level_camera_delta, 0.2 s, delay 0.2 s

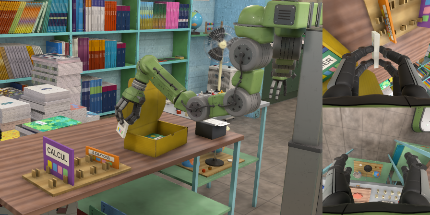R 685 513 2363, 0 100 0, -55 0 -84, 126, tips 18 -74 147, 18 74 147, -18 74 147, -18 -74 147. L -137 508 1713, -37 92 -8, -84 -37 -40, 6, tips 18 11 146, 18 -12 146, -18 -12 146, -18 11 146. Base. Camera 675, 1 25 97, 100 -4 0

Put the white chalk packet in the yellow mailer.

R500500500500500500500 L543491554499534513494t500491496i500514494m500513495r500488495 B500500500
